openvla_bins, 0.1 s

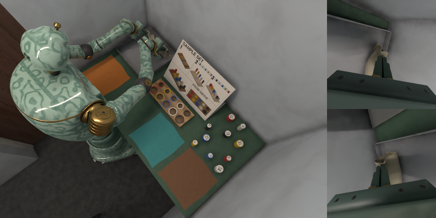R 3 -410 1287, 55 -13 83, -58 66 48, 2. L -125 -539 1335, 53 -15 83, 58 -65 -49, 2. Base. Camera 1164, -1 -34 -94

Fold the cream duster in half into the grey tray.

125 131 130 128 128 128 0 126 130 130 128 128 128 0 128 128 128
